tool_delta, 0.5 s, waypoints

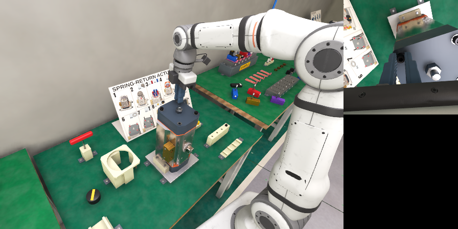R 61 408 577, 0 100 -1, 48 0 -88, 12. Base. Camera 1451, 5 65 76, 100 -8 0

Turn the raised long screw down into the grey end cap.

R501500500500500500515
